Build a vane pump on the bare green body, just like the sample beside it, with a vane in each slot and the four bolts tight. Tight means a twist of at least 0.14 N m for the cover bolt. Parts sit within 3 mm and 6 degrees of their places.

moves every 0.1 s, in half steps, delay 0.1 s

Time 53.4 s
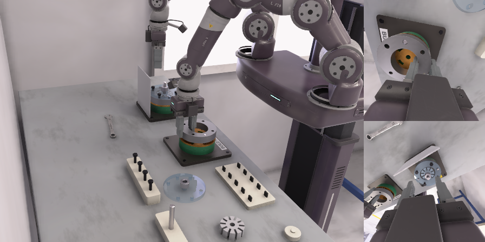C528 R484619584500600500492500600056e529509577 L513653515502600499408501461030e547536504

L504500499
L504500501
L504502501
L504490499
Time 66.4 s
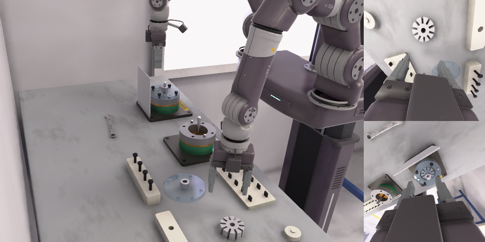C528 R485619584500600500492500600056e529509577 L540650439500600501400500506074e561527455

L519538420496506499500
L513540453
L505530481
hold
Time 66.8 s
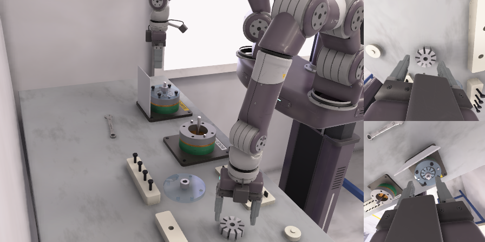C528 R485619584500600500492500600056e529509577 L543659425500600501400500510074e562536443

hold
hold
hold
L498514502
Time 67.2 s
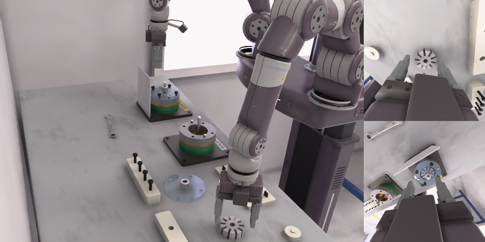C528 R485619584500600500492500600056e529509577 L543659425500600500400500510074e562537442

L497526505500498502500
L496520503
hold
hold
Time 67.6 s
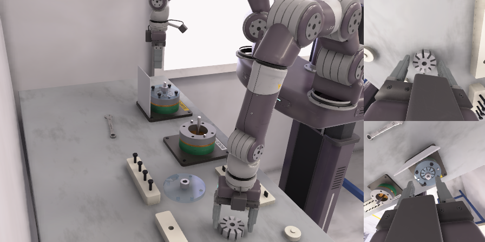C528 R485619584500600500492500600056e529509577 L542664425500600500400500509074e560541441

L502498502500500500460
L502498502500500500460
L502498500500500500460
L502498500500500500490
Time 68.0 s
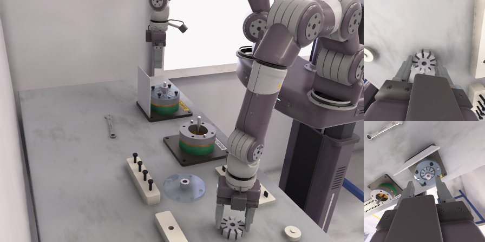C528 R485619584500600500492500600056e529509577 L542663425500600500400500509059e560541441

L502498500500500500490
L502498500500500500490
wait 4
L500476502
L497452507
L481430519500498500500
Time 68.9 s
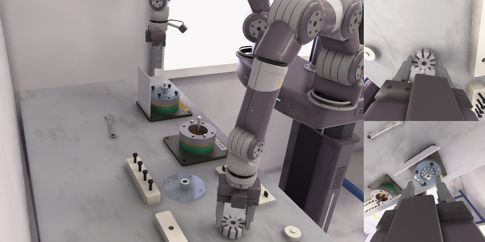C528 R485619584500600500492500600056e529509577 L542660426500600500400500509059e561539442

L465420536500496500500
L450420551500492500500
L439428561500486500500
L434438566502484500500
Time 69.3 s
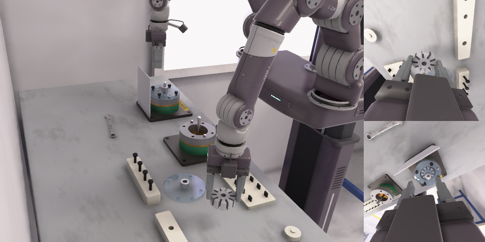C528 R485619584500600500492500600056e529509577 L533645434500600499400500504059e562528451

L432442566502484502500
L432446566500484502500
L439452561500486502500
L451462549502490502500
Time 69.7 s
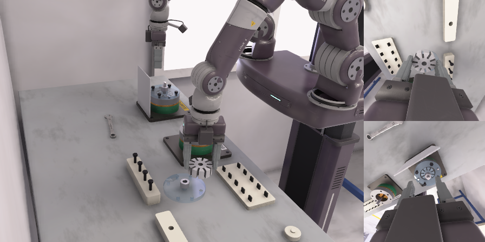C528 R485619584500600500492500600056e529509577 L519633448500600499400500492059e559522463

L465474534
L483486519
L497494505
L502496500
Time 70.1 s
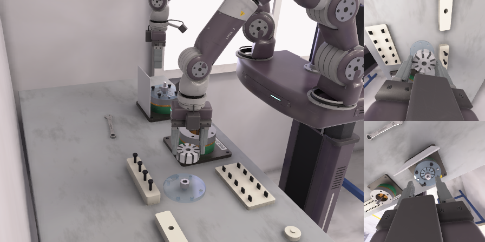C528 R484619584500600500492500600056e529509577 L513629455500600500401500489059e558520468

hold
hold
B496495500
B490485500
B483474500
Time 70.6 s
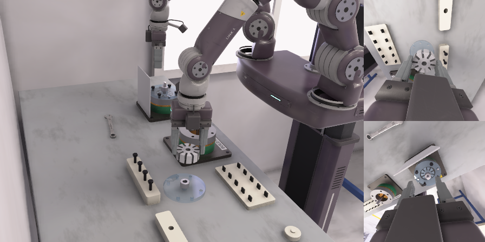C528 R485619585500600500492500600056e529509578 L513630455500600501401500489059e558520469

B477465500
B472457500
L501494506498500500500 B468451500
B465449500
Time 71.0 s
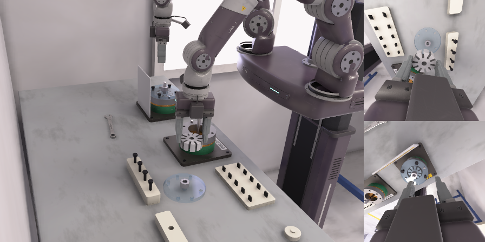C528 R488619602500600500492500600056e532509595 L516629472500600501401500489059e561520486

B464447500
B465447500
B468452500
B471456500
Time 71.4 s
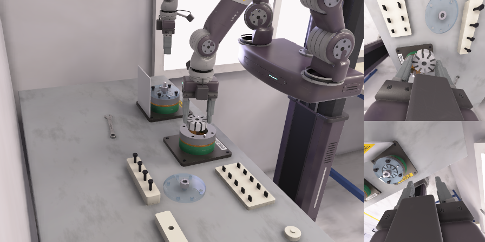C528 R492619629500600500492500600056e536509621 L520629499500600500401500489059e565520513

B476464500
B482472500
B489483500
hold
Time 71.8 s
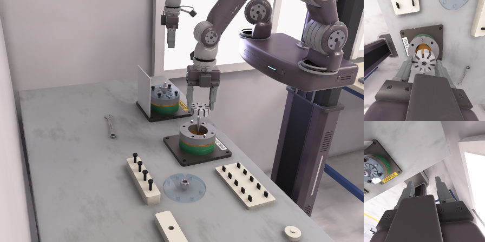C528 R495619648500600499492501600056e539509640 L523629518500600500401500489059e568520531

hold
hold
hold
hold
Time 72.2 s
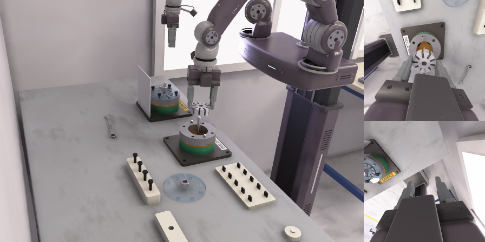C528 R495619649500600500492500600056e540509642 L523630519500600500401500489059e568520533

hold
hold
hold
L502498498
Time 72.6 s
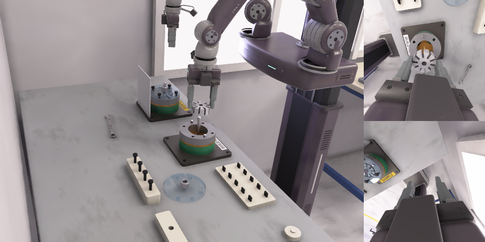C528 R495619650500600500492500600056e540509642 L523629520500600500401500489059e568520534

L502504500
L501510504
L501508504
hold
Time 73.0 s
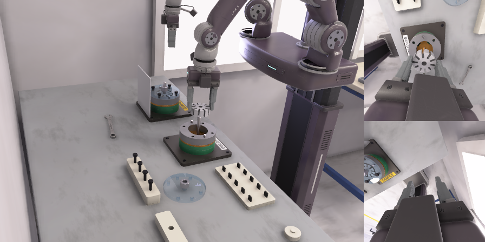C528 R495619649500600500492500600056e540509642 L523631520500600500401500489059e567522533

hold
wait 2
L504498499
L504504499
L502508500
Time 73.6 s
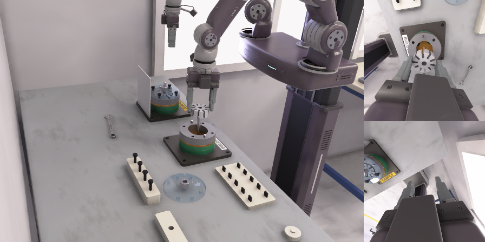C528 R495619649500600500492500600056e540509642 L523632520500600500401500489059e567522533

L502506500
L502506500
L504508499
L502508500
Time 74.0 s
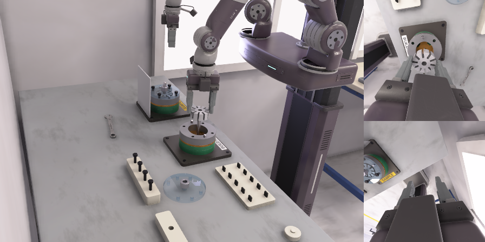C528 R495619649500600500492500600056e540509642 L523634520500600500401500489059e566523533

L502506500
L502506500
L502506500
L502506500
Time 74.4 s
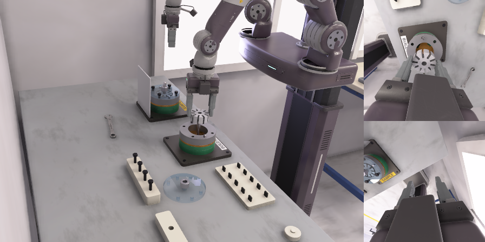C528 R495619649500600500492500600056e540509642 L523636520500600500401500489059e565525533

L502508502
L502508502
L504506499500502500500
L504506499
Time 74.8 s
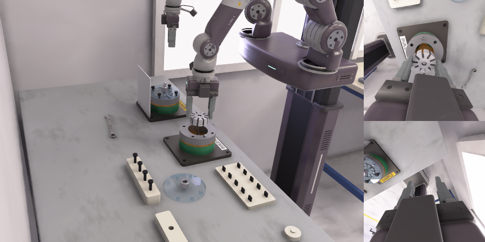C528 R495619649500600500492500600056e540509642 L523639520500600500401500489059e564526532

L502508500
L502508500
L502506500
L502506500
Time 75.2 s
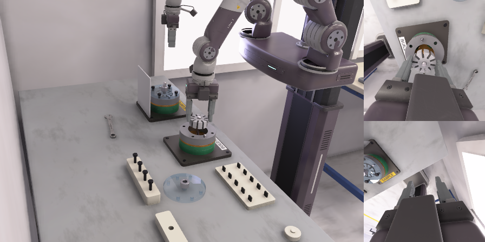C528 R495619649500600500492500600056e540509642 L523641520500600500401500490059e563528532

L502508500
L504508499
L502506500
L502506500
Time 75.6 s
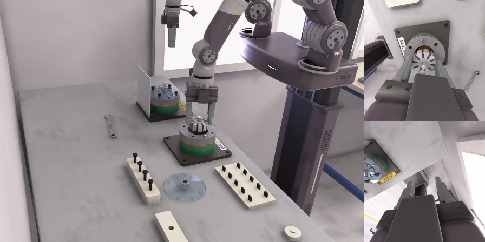C528 R495619649500600500492500600056e540509642 L523644520500600500401500489059e562529532

L502506502
L502508502
L502508500
L502506500
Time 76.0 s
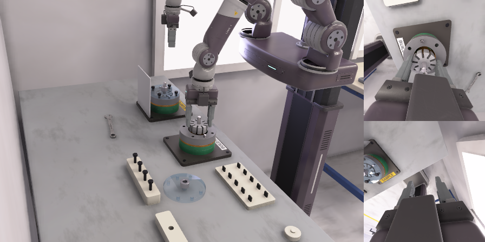C528 R495619649500600500492500600056e540509642 L523646520500600500401500489059e560531531

L504506499
L504508501
L502508502
L502504500
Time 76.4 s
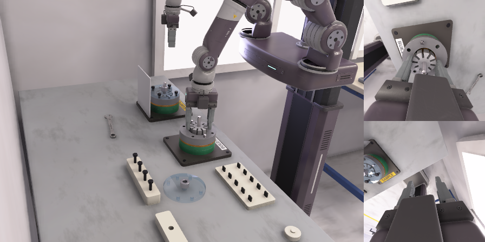C528 R495619649500600500492500600056e540509642 L523648520500600500401500489059e560533531

hold
hold
hold
L502498502500500502510
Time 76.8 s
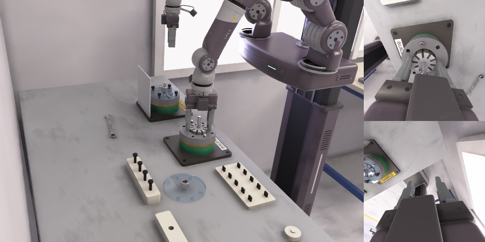C528 R495619649500600500492500600056e540509642 L523650520500600500401500489059e559533531

L502498500500500502509
hold
hold
L504490501
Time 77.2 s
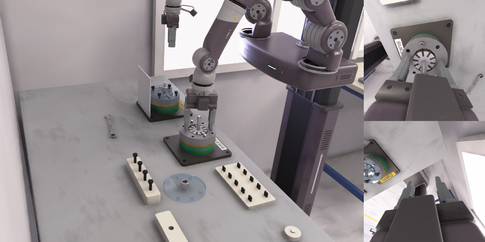C528 R495619650500600500492500600056e540509642 L523649520499600500401499489068e560533531

L504472501
L509454490
L516438475
L531442452500492498460
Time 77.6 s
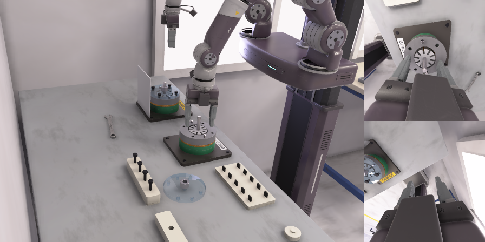C528 R495619650500600500492500600056e540509642 L524644519499600500401499489068e562529531

L544462424500478498460
L555486406500470498460
L560506399500470500486
L557528405500472500500
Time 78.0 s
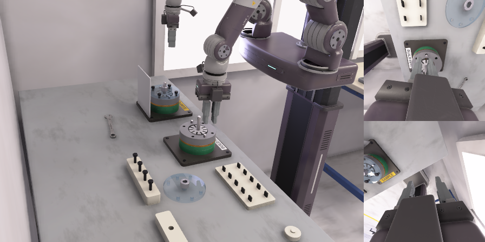C528 R495619650500600500492500600056e540509642 L532636505500600500403500477017e570523524

L551552419500474498500
L540572437500482498500
L526584459
L515578477
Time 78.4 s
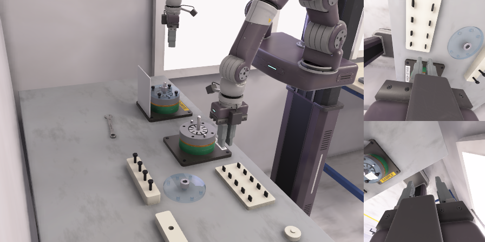C528 R495619649500600500492500600056e540509642 L542646488500600501408501460014e572531511

L509558490
L504534499
L502514502
hold
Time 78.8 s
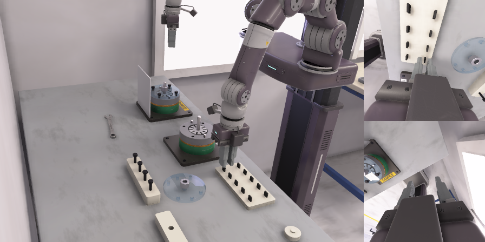C528 R495619649500600500492500600056e540509642 L543659484500600501409501459014e569540506

hold
L498510500498498500500
L496520499
L498516500
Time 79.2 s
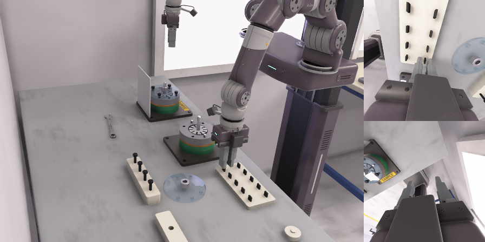C528 R495619649500600500492500600056e540509642 L543660485500600500409500459014e569541506

hold
hold
hold
L502498500500500500486
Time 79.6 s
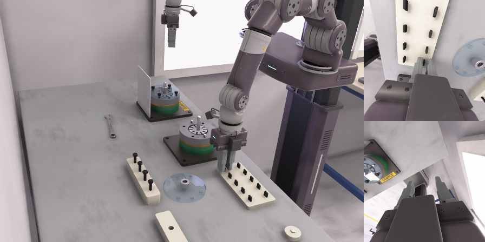C528 R495619649500600500492500600056e540509642 L542662484500600500409500458014e568543506

hold
hold
hold
hold
hold
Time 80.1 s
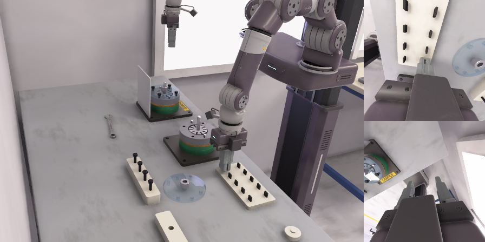C528 R495619649500600500492500600056e540509642 L542662484500600500409500458003e568543506

L502480500
L500460502
L497442509
L493430517
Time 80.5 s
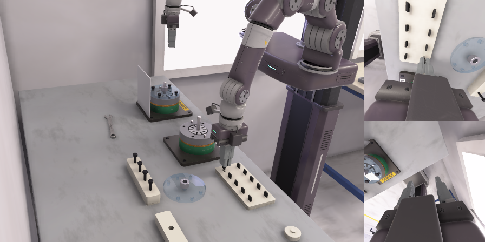C528 R495619649500600500492500600056e540509642 L542657485500600500409500458003e569540507

L478426540
L464432565
L453448583
L448466592
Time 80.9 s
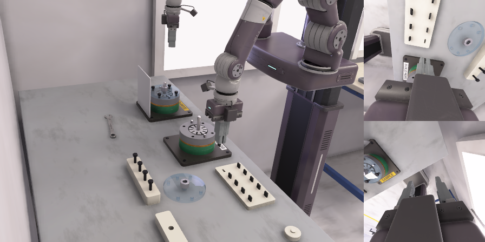C528 R495619649500600500492500600056e540509642 L537642495500600499409500458003e571529516

L450486587502500502500
L456500576
L474516549
L489526522
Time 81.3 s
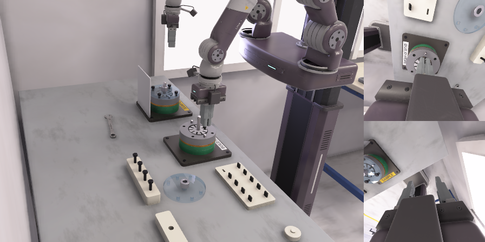C528 R495619650500600500492500600056e540509642 L527641513501600499409500459003e565527528

L497518507
L500506502
hold
hold
hold
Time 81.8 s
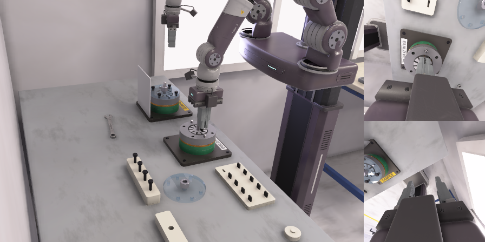C528 R495619650500600500492500600056e540509642 L526643514500600500409500458003e564529528

L502504500
L502508502500502500500
L500510502
L500510500
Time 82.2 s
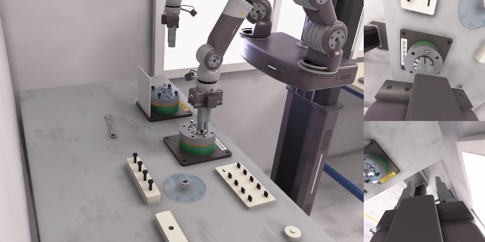C528 R495619649500600500492500600056e540509642 L526645514500600500409500459003e563530528

L502510500
L504510499
L502510500
L502508502
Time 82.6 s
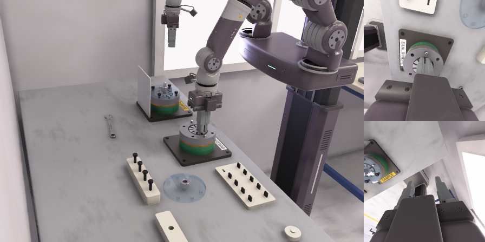C528 R495619650500600500492500600056e540509642 L526647514500600500409500459003e562532528

L502508502
L502508500
L502506500
hold
